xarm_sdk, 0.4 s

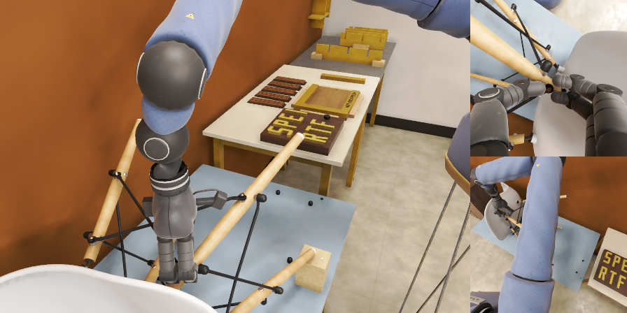R 748 50 374, -5 1 -100, 6 100 0, 9, tips 0 -16 158, 15 14 160, -15 15 160. Base. Camera 686 528 889, -5 -86 -51, -100 6 0
arm.set_servo_cartesian([748.4, 49.9, 374.5, 179.9, -3.1, 176.8])
arm.set_gripper_position(48)
arm.move_thumb(0.0, -16.5, 158.4)
arm.move_index(15.2, 14.5, 160.0)
arm.move_middle(-15.2, 14.7, 160.2)
base.move(0.0, 0.0, 0.0)

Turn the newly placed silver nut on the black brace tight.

arm.set_servo_cartesian([749.0, 44.2, 374.3, 179.8, -3.1, 221.3])
arm.set_gripper_position(9)
arm.move_thumb(0.0, -11.5, 158.4)
arm.move_index(15.2, 9.5, 160.1)
arm.move_middle(-15.2, 9.7, 160.2)
